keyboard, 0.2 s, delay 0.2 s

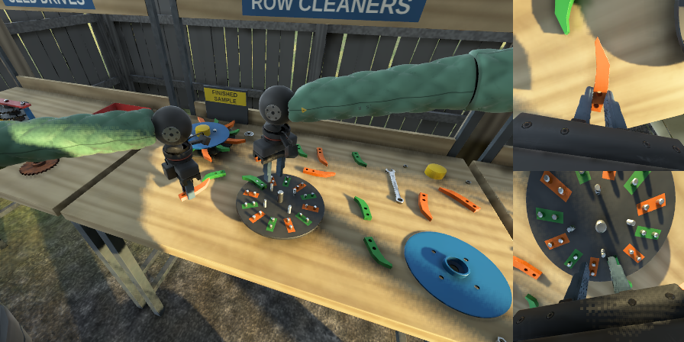R 50 428 513, 0 100 0, -83 0 -56, 32. L -191 461 475, 0 100 0, 62 0 -79, 19. Base. Camera 516, 0 63 78, 100 0 0

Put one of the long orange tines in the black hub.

R> d44 s11 e7 L> d29 r7 w9 q8 x19
